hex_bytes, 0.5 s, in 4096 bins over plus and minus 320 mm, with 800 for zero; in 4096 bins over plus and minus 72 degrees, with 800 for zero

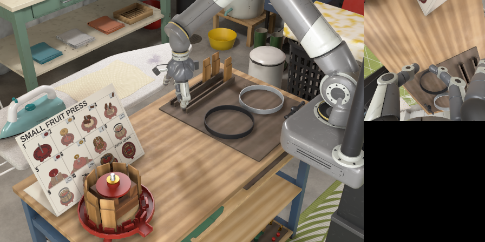R -3 1051 1503, 2 100 -6, -26 7 96, 23, tips 0 -24 176, 30 125 157, 0 22 178, -30 125 157. Base. Camera 1266, 0 61 79, 100 0 0

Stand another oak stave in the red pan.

5DAAA2803823867C91D99800800800800800800800800800800800800800800800
